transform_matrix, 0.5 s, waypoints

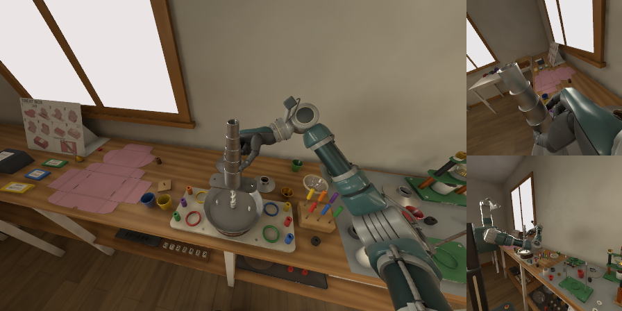R 449 89 300, -74 35 -57, 43 90 1, 25, tips 14 20 124, 15 74 125, 7 45 63, -10 42 56, -22 42 51. Base. Camera 137 17 605, 73 18 -66, 23 -97 0
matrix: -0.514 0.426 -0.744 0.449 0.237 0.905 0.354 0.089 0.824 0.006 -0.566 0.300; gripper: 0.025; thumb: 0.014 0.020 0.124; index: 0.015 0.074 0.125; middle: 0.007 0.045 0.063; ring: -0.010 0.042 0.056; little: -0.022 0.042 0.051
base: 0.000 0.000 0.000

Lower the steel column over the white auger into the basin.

matrix: -0.514 0.425 -0.745 0.448 0.237 0.905 0.353 0.089 0.824 0.005 -0.566 0.213; gripper: 0.010; thumb: 0.019 0.047 0.116; index: 0.018 0.045 0.116; ring: -0.010 0.043 0.056; little: -0.021 0.042 0.051
